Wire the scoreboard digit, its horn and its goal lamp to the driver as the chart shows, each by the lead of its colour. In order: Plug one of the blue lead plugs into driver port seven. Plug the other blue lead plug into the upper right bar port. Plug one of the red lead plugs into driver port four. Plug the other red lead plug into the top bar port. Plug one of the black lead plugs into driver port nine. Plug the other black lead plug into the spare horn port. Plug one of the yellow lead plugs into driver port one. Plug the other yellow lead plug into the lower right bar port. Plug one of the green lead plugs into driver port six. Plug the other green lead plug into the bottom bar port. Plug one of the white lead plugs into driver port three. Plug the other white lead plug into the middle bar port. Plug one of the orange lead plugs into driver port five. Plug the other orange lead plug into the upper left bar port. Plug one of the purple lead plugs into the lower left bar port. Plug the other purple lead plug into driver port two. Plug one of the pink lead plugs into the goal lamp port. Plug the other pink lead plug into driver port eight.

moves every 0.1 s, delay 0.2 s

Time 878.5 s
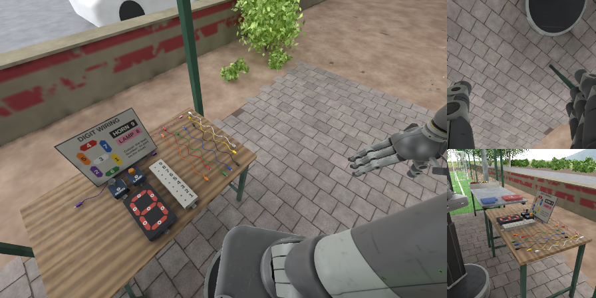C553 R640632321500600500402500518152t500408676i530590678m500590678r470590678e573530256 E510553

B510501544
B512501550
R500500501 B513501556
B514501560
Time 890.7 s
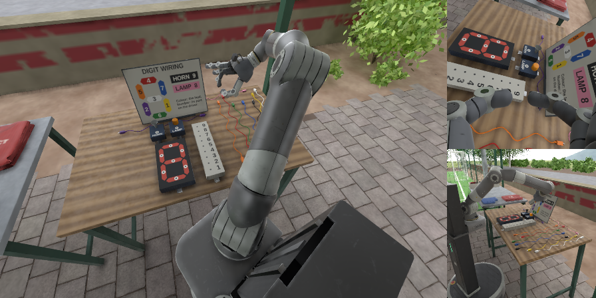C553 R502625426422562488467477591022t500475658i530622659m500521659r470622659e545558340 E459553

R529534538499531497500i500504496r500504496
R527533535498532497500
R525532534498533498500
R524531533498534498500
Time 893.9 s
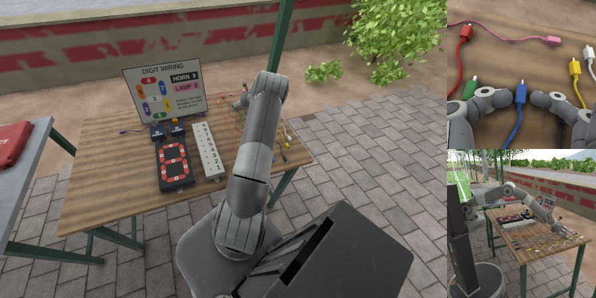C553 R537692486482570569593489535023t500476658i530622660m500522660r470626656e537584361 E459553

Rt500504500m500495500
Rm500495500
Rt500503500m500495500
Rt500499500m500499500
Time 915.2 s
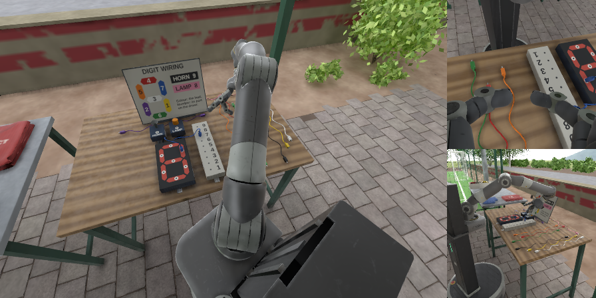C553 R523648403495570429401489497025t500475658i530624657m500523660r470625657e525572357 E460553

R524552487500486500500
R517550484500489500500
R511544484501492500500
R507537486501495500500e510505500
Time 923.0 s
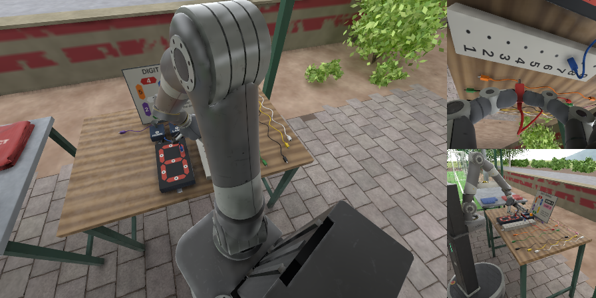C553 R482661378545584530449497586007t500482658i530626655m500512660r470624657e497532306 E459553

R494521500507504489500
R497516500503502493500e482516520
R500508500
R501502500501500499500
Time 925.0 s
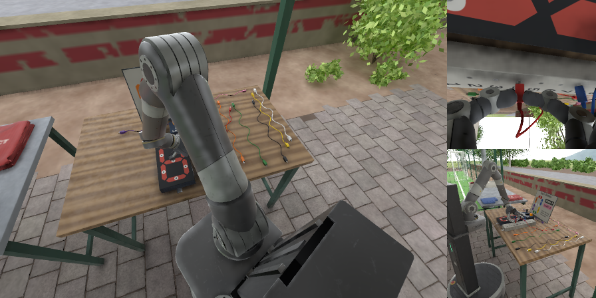C553 R479679379561571535454497589007t500482657i530626655m500512660r470625657e480546325 E459553

hold
hold
hold
R501502501t500513494i500499502m500473482
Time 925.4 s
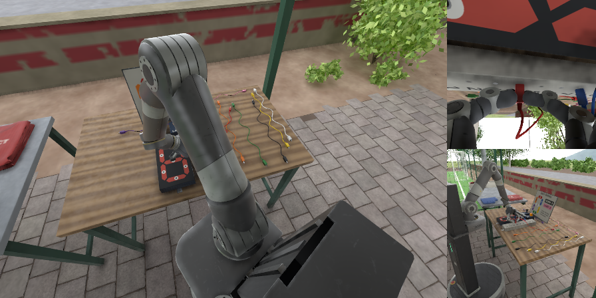C553 R479680379561571535454496589007t500482657i530626655m500512660r470625657e479547326 E459553

R500500500t500493501m500513500
R500500500t500491501i500498502m500516500
R499498500t500491501i500498502m500518500r500499500
R495487498t500495500m500508501
R490474496499502501500t500499500m500499501r500500499
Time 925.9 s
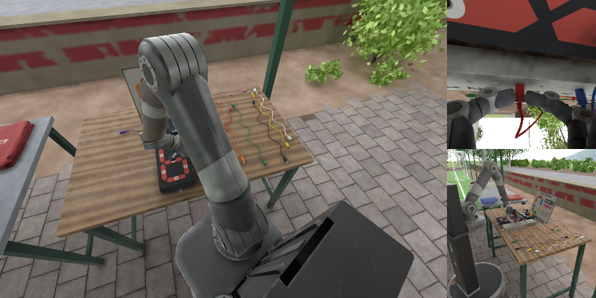C553 R478680378561571535454496589022t500476658i530624658m500522659r470625657e480546325 E459553

R488459500498508505500t500502500i500501499r500503497
R491450509496515510500t500502500i500501499m500496500r500503497
R500452525495521515500r500503497
R510459539496525518500i500502498
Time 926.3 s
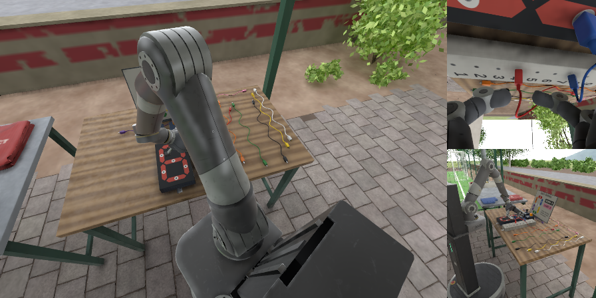C553 R474666378559575528461496592027t500474658i530624658m500524660r470620661e487539317 E460553

R518472546497526519500r500503497e528500514
R523484547499526520500r500503497
R526492545502526520500r500503497
R526495543505526519500
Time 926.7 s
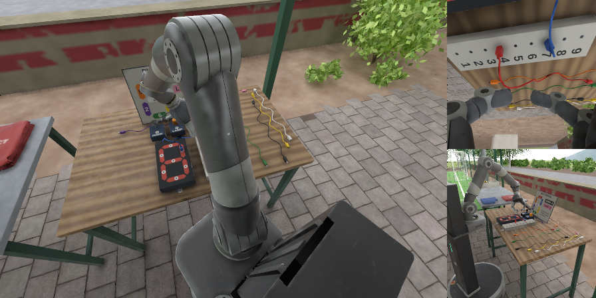C553 R478651394542591505499495600024t500475658i530623659m500523660r470617663e499539321 E460553

R526498541507526519500r500505496
R526501541508526519500
R526503540510526518500
R525505539512526516500r500505496
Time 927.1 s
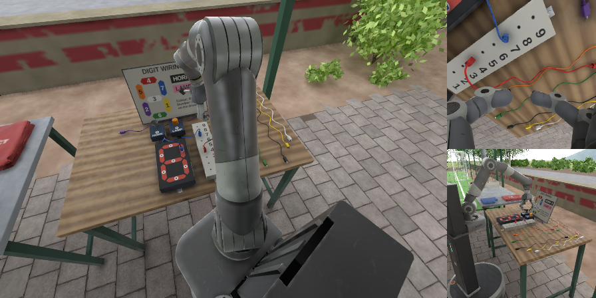C553 R489649413515599500540494592024t500475658i530623659m500523660r470617664e509541327 E460553

R523507538515526515500r500505496
R523511537516526514500
R522516537517526512500
R520520538518526510500r500502498
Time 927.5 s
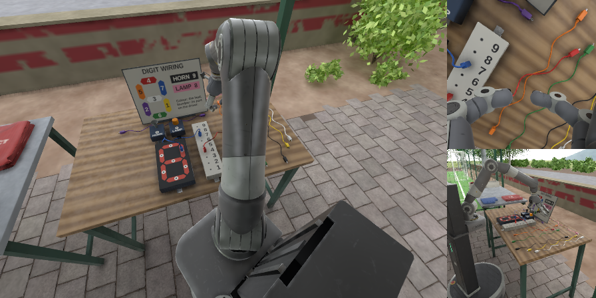C553 R499651431494598518573492567024t500475658i530623659m500523660r470623659e516542330 E459553

R519526537520526508500
R517532536520526506500
R514536532519524504500r500503497
R510537528517521502500
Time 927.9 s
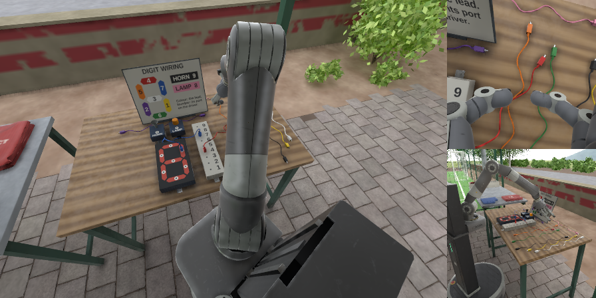C553 R508661448494589546595491531024t500475658i530623659m500523660r470623659e515546335 E460553

R507537524515518500500
R505536520513515499500
R503531516510510498500
R503524511506506498500
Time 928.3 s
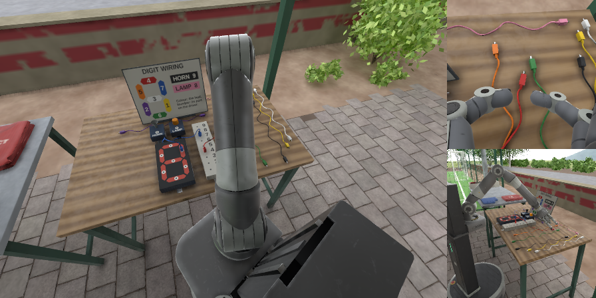C553 R513676461508576565600490499024t500475658i530623659m500523660r470622659e499558346 E459553

R502516506503503499500e482517509
hold
hold
hold
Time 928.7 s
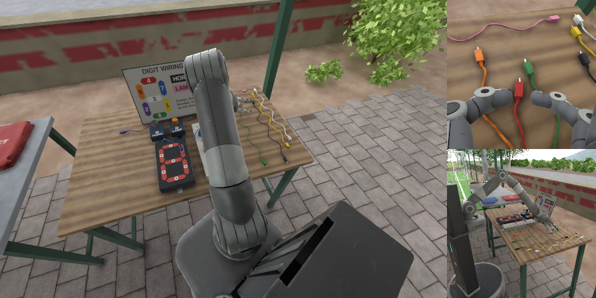C553 R515685466514571569599489491024t500475658i530623659m500523660r470622659e492565350 E459553

hold
hold
R500505503
R501510505500501500500
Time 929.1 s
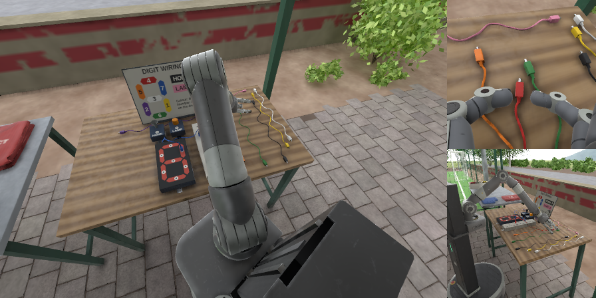C553 R514685465514571569599489491024t500475658i530623659m500523660r470622659e491565350 E459553

R502513506
R501512506501501500500
R501510504
R500508502
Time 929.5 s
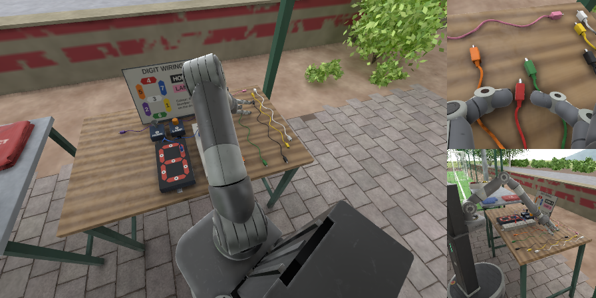C553 R515690468515570569599489489024t500475658i530623659m500523660r470622659e490570354 E460553

R500505500r500502498
Rr500502498
hold
hold
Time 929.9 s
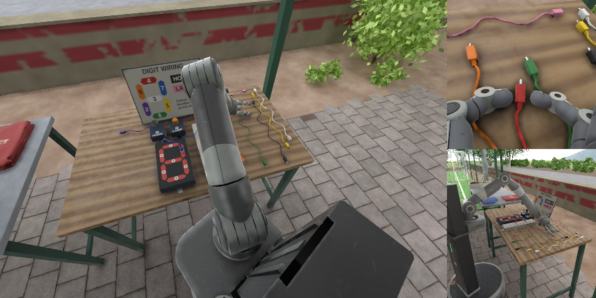C553 R515692469516570570599489489024t500475657i530623659m500523660r470624658e489571354 E459553

Rt500504500i500502498m500495500
Rr500501499
Rt500504500m500495500
Rt500503501m500495500
Rt500503501m500495500
Rt500503500m500495500
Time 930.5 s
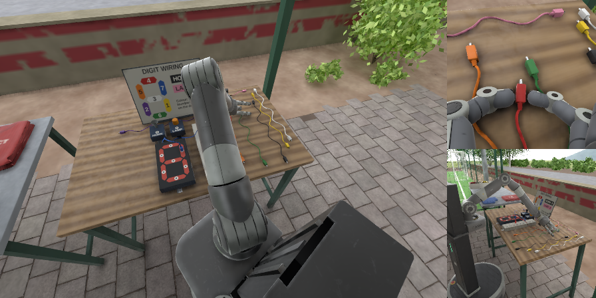C553 R515692469516570570599488489015t500479657i530622659m500518660r470624658e489571354 E459553

Rt500504500m500499500
Rt500507495i500501499m500487492r500499501
Rt500516490i500497502m500474481r500496504
Rt500522484i500494505m500464471r500492507
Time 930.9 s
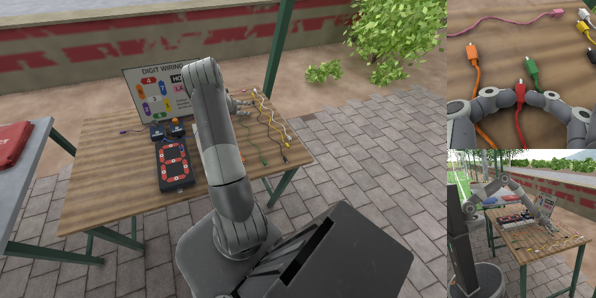C553 R515692469516570570599488489010t500481658i530622659m500515661r470624658e489571354 E459553

Rt500521486i500492506m500466474r500490508
Rt500522485i500494504m500465473
Ri500496503
Ri500499501
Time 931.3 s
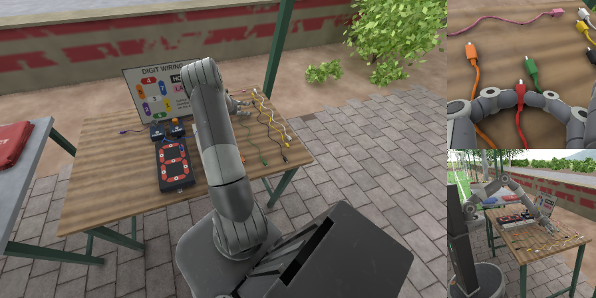C553 R515692469517570569599488489007t500483657i530612668m500513659r470622660e488572354 E459553

hold
Ri500509493r500507494
Ri500511492r500511490
Ri500512490r500513487
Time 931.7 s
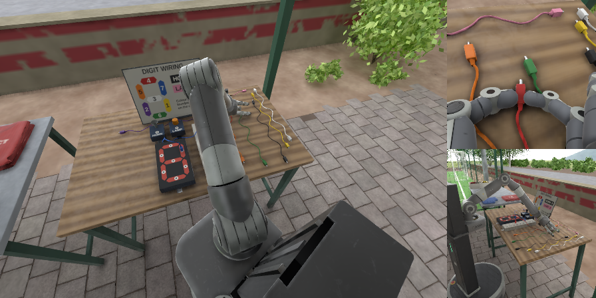C553 R515692469517570569599487489007t500483657i530609670m500513659r470621660e488572354 E459553

R500502500i500512489r500507493
Rr500498502
Ri500506495r500493507
hold
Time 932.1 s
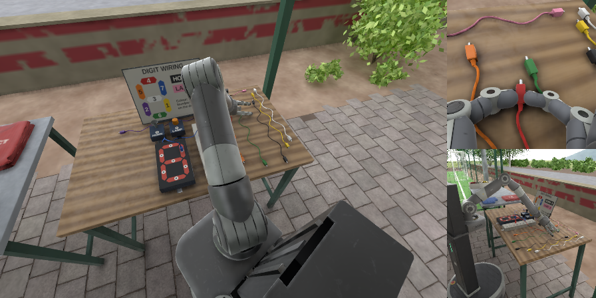C553 R515692469516570570599489489007t500483657i530622659m500513659r470633648e490571355 E459553

hold
hold
hold
R499490493499500500500
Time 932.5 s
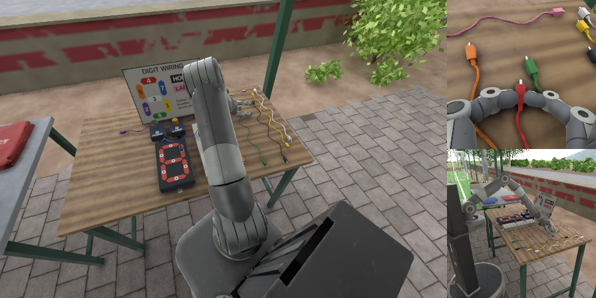C553 R515692469515570570599489489007t500483657i530627655m500513659r470627655e490571355 E459553

R497477485498500500500
R495464478495501501500
R493457473491502502500
R490452470487503502500
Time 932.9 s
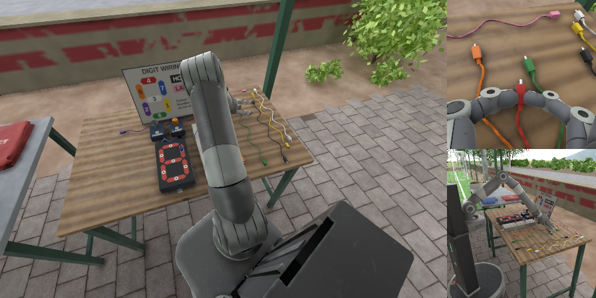C553 R514683463515573567599489489007t500483657i530626655m500513659r470626655e490562348 E459553

R487451466483504502500
R482452464481504503500
R479455464480504504500e502479473
R475460463479504504500e502485480
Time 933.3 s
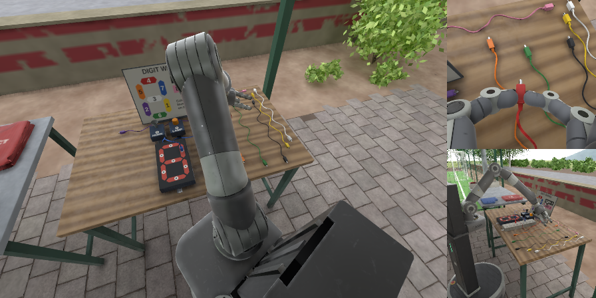C553 R508662447515586548599491486007t500483657i530626655m500513659r470626655e488548332 E460553

R470464463479504504500e499492488
R464471463478504504500e496498495
R460477463477505504500e494504503
R455484464476504505500
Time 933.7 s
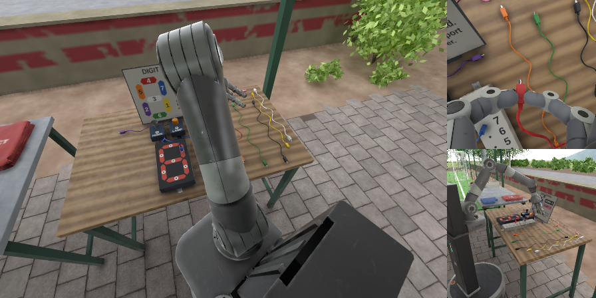C553 R495646430511597520598492483007t500483657i530626655m500513659r470626655e488543325 E460553

R451491465476504506500
R449496466476504506500
R448500467476504506500
R448504467477504506500
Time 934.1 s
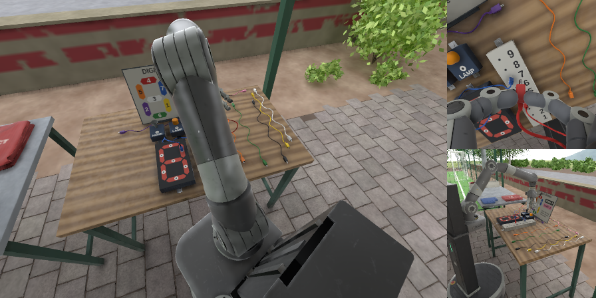C553 R474641414503599485597494479007t500483657i530626655m500513659r470626655e483548330 E459553

R449509467478503506500
R450515468479503507500
R452522470481503507500
R459531474483503506500
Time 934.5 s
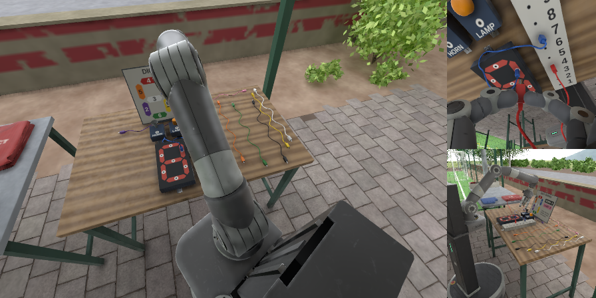C553 R451645399493589455597495475007t500483657i530626655m500513659r470626655e478557338 E459553

R467537479485503505500
R478538486488502504500
R488536492491502504500
R494531495494502503500
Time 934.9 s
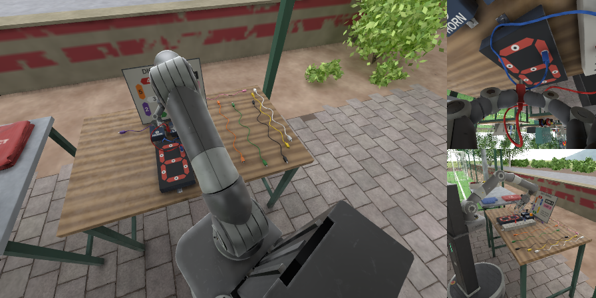C553 R436660389486576437596496473007t500483657i530626655m500513659r470626655e472569345 E459553

R498524498497501502500
R499513499499500501500
R500504500
hold
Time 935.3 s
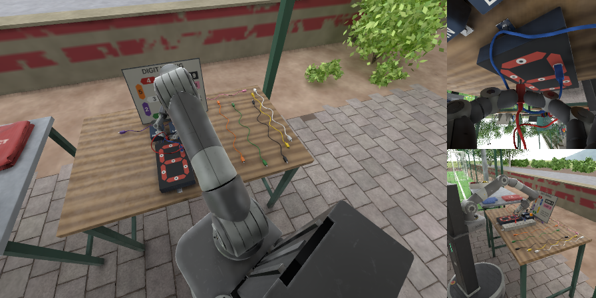C553 R434670388483572432596497472007t500483657i530626655m500513659r470626655e471577350 E460553

R500500500
hold
hold
hold
hold
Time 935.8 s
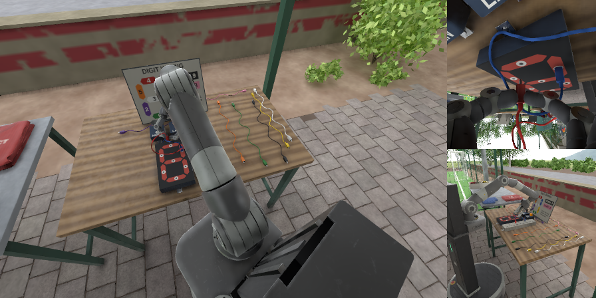C553 R434670388483572433596497472007t500483657i530626655m500513659r470626655e471577350 E459553

R500504500
R500509500
R501512500
R501512500
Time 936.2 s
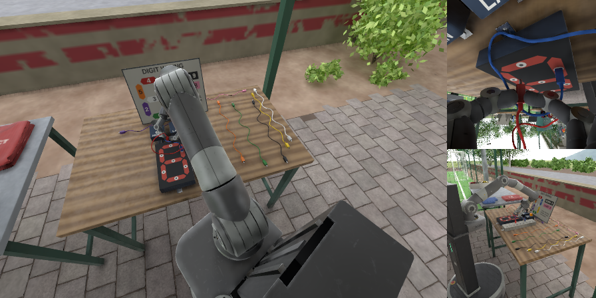C553 R434672388483572433596497472007t500483657i530626655m500513659r470626655e471578350 E459553

R501510500
R500507500
R500506500
R500507499
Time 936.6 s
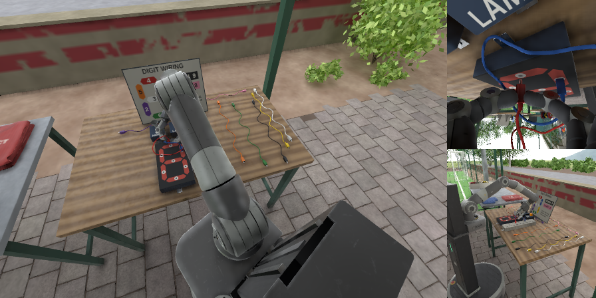C553 R434677388483572433596497472007t500483657i530626655m500513659r470626655e470580351 E459553

R500507499
R500508500
R500509499
R500510499
